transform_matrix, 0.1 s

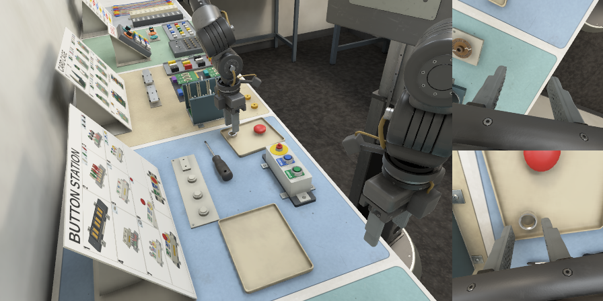R 401 -274 45, 0 0 -100, 12 99 0, 37. L 486 292 171, 0 0 -100, -100 10 0, 56. Base. Camera 862 434 617, -41 -67 -62, -82 57 -8
right matrix: -0.993 0.116 -0.002 0.401 0.116 0.993 -0.002 -0.274 0.001 -0.002 -1.000 0.045; gripper: 0.037
left matrix: -0.096 -0.995 -0.002 0.486 -0.995 0.096 -0.002 0.292 0.002 0.002 -1.000 0.171; gripper: 0.056
base: 0.000 0.000 0.000

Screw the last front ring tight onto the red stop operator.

right matrix: -0.993 0.120 -0.002 0.402 0.120 0.993 -0.002 -0.274 0.002 -0.003 -1.000 0.042
left matrix: -0.096 -0.995 -0.002 0.486 -0.995 0.096 -0.001 0.292 0.001 0.002 -1.000 0.171
